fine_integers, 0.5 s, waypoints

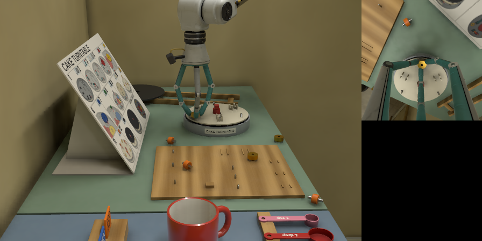R 433 -491 54, 0 1 -100, -30 -95 -1, 19, tips 0 -16 199, 15 8 199, -15 6 199. Base. Camera 910 558 459, -36 -87 -35, -92 38 -1
43282,-49150,5427,-30979,4796,85,1935,0,-1575,19900,1460,819,19906,-1473,553,19927,0,0,0

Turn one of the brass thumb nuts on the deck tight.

43302,-49196,5416,-29170,11639,24,439,0,-875,19701,557,317,19603,-468,317,19632,7,-14,-1
